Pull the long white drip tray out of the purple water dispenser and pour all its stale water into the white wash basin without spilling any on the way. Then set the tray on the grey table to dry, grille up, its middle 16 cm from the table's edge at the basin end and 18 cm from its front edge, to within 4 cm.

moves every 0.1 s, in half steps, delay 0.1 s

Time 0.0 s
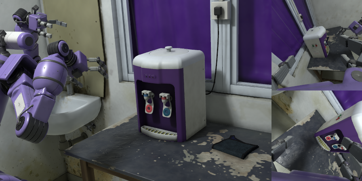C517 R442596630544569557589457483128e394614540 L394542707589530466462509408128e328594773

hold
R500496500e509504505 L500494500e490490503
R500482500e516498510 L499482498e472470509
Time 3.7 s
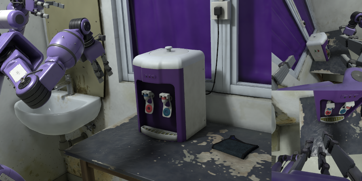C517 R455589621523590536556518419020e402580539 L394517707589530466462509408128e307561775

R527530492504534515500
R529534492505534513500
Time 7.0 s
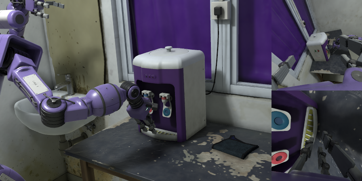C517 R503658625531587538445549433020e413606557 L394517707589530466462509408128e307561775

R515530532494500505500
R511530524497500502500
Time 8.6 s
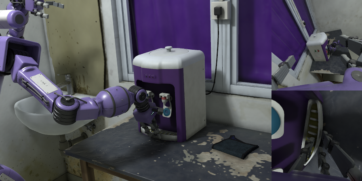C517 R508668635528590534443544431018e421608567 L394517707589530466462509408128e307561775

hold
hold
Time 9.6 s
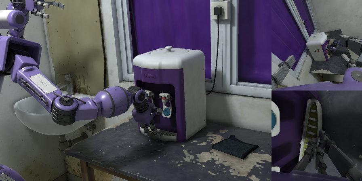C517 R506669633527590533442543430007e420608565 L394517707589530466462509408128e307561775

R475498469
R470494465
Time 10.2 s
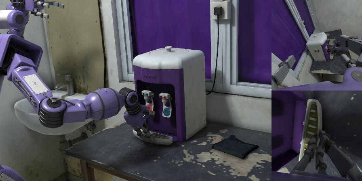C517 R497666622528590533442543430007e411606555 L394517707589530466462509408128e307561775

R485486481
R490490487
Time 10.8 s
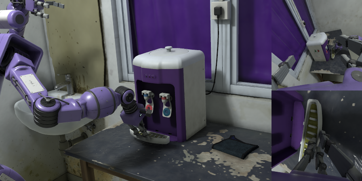C517 R494663618527590533442543430007e407603551 L394517707589530466462509408128e307561775

hold
hold
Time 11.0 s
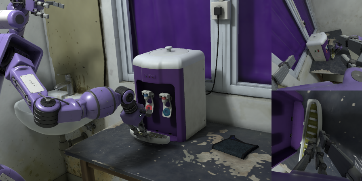C517 R494663618527590533442543430007e407603551 L394517707589530466462509408128e307561775

hold
hold
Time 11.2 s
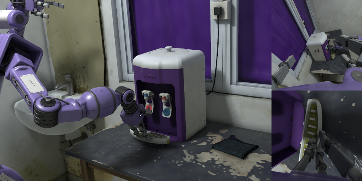C517 R494663618527590533442543430007e407603551 L394517707589530466462509408128e307561775

R497498500
R497498500499500498500
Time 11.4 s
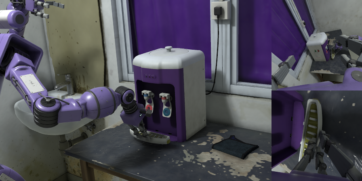C517 R494663618527590533442543430007e407603551 L394517707589530466462509408128e307561775

R495500504
R492500506499500498500
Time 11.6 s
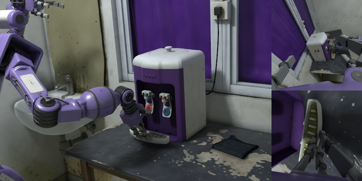C517 R493663618528591532443542430007e407603551 L394517707589530466462509408128e307561775

R486498511499500498500
R481496515
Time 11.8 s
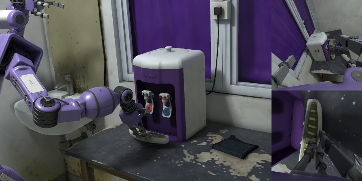C517 R492663619529591531443542430007e406603551 L394517707589530466462509408128e307561775

R473496521498500501500
R468496527
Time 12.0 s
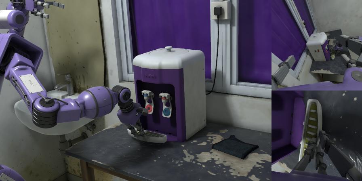C517 R490663621528591531443542430007e406603550 L394517707589530466462509408128e307561775

R460496536
R451496541
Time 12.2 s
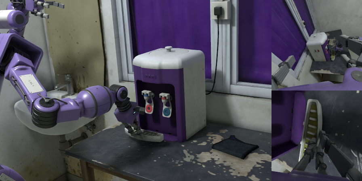C517 R486663624528591530442541429007e406603550 L394517707589530466462509408128e307561775

R443494547
R438494554501498502500
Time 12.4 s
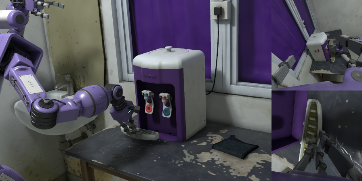C517 R480662629528591530443541429007e405604550 L394517707589530466462509408128e307561775

R434494559502498503500
R431494561502498503500
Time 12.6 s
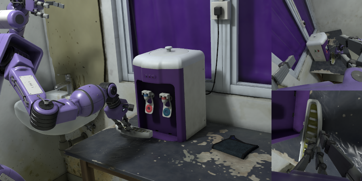C517 R471662637527591531443541429007e404606551 L394517707589530466462509408128e307561775

R428494564502496503500
R428494567501496502500
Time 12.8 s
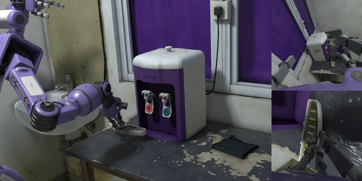C517 R463661644526591532443541429007e404609552 L394517707589530466462509408128e307561775

R428494567501494502500
R431494567501492502500
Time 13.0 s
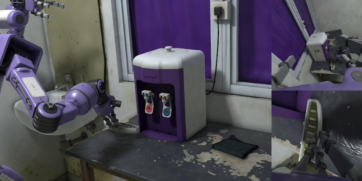C517 R457661650526591532444541428007e405610554 L394517707589530466462509408128e307561775

R431494567501490502500
R431494567500488500500e528520539
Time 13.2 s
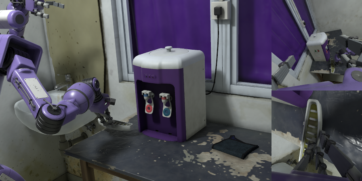C517 R450660658525591533446541426007e407613557 L394517707589530466462509408128e307561775

R432494569502486499500e532520544
R435494569503484500500
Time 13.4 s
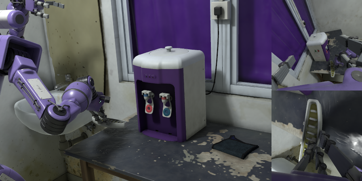C517 R442660665524591533450541424007e410615562 L394517707589530466462509408128e307561775

R435494566501484502500
R436494568501484502500
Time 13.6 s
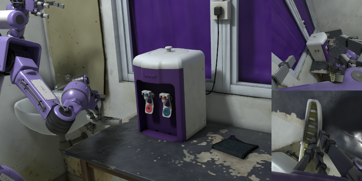C517 R435659673521591535454541421007e414618567 L394517707589530466462509408128e307561775

R436494571501482502500
R436494571501482502500
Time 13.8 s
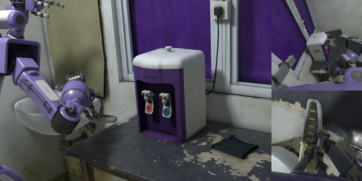C517 R426658683518591537461541418007e418624579 L394517707589530466462509408128e307561775

R435494569500482500500
R435494569500482500500e517528583
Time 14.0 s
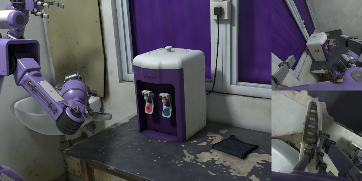C517 R420658689516591538465541416007e419626583 L394517707589530466462509408128e307561775

R437494569501482502500e511526585
R437496569501482502500e504528586
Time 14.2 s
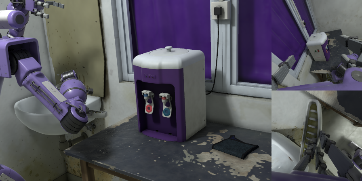C517 R411657698513591539472541413007e422631598 L394517707589530466462509408128e307561775

R435498569503482500500e498528588
R433496567503482500500e494522586
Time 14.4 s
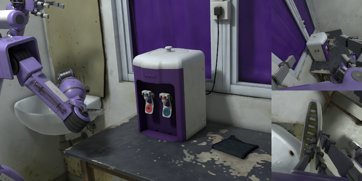C517 R406657704511591539477541412007e422633603 L394517707589530466462509408128e307561775

R432496566501482502500e505506588
R429496565500482500500e512494590
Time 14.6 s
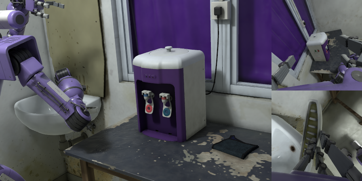C517 R397657714508591540485541410007e422635618 L394517707589530466462509408128e307561775

R428498561500482500500e513486589
R427498560501482502500e508486585
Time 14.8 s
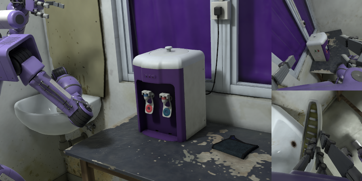C517 R389657721506591541491541409007e424634629 L394517707589530466462509408128e307561775

R426500558501482502500e496492582
R425498556501482502500e498484585
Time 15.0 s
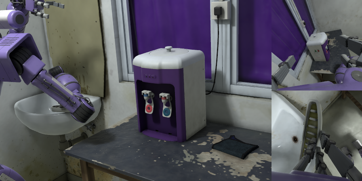C517 R383657726503591541496541409007e424633633 L394517707589530466462509408128e307561775

R422498553502482503500e490486581
R421500552502482503500e473498572
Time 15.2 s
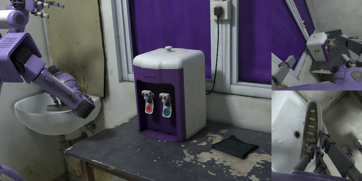C517 R372657734499591541504541409007e422631648 L394517707589530466462509408128e307561775

R421498549501484502500e462504568
R423496545501484502500e460502562
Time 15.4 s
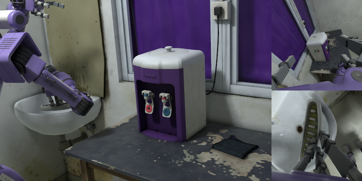C517 R365657738497591541508541409007e420632652 L394517707589530466462509408128e307561775

R425498541502484503500e461502554
R429500535502484503500e463500550
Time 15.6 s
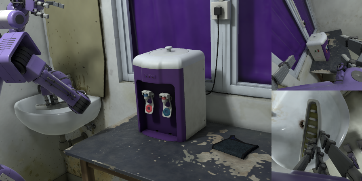C517 R357657743494591541513541410007e416632659 L394517707589530466462509408128e307561775

R435500531501486502500
R443498527501488502500
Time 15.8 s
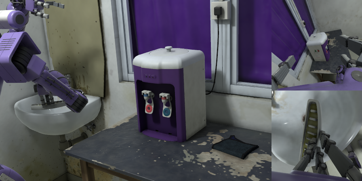C517 R349657747491591541518542411007e412632665 L394517707589530466462509408128e307561775

R453498524501490502500
R461498518501492502500
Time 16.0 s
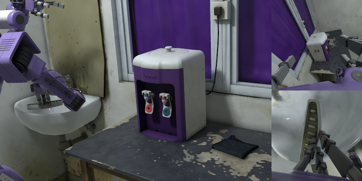C517 R343657750489591540522542412007e408631670 L394517707589530466462509408128e307561775

R470498513500494500500
R477498510500496500500
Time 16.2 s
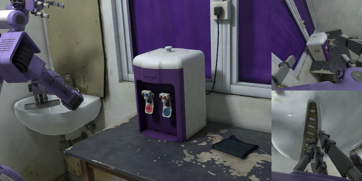C517 R338657752488591540525542413007e404631674 L394517707589530466462509408128e307561775

R485498507500496500500
R488500504
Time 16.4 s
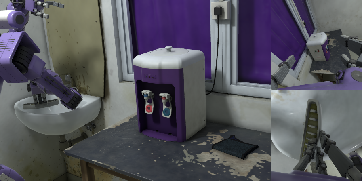C517 R336657753487591540526542413007e403631675 L394517707589530466462509408128e307561775

R494498502500500497500
hold
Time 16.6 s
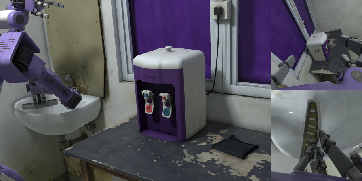C517 R335657753487591539527541413007e402631676 L394517707589530466462509408128e307561775

R500498500
hold
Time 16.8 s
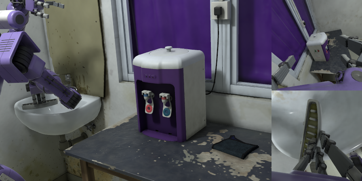C517 R335657753488591539527541413007e402630677 L394517707589530466462509408128e307561775

hold
hold
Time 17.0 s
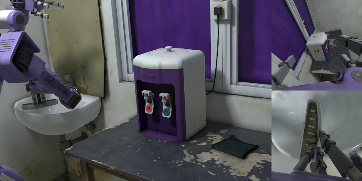C517 R335657753488591539527541413007e402630677 L394517707589530466462509408128e307561775

hold
hold
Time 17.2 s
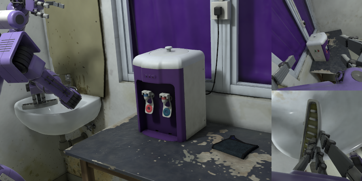C517 R335657753488591539527541413007e402630677 L394517707589530466462509408128e307561775

hold
hold
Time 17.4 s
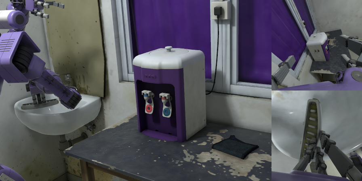C517 R335657753488591539527541413007e402630677 L394517707589530466462509408128e307561775

hold
R500496500498500501500
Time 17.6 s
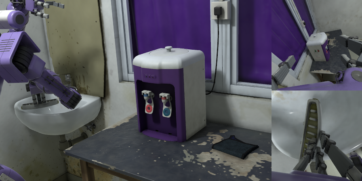C517 R335657753488591539527541413007e402630677 L394517707589530466462509408128e307561775

R500494500495500504500
R500494500495500507500
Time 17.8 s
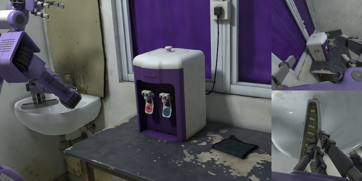C517 R335656753487592538526540412007e402630677 L394517707589530466462509408128e307561775

R500494500495500507500
R501492502495500507500
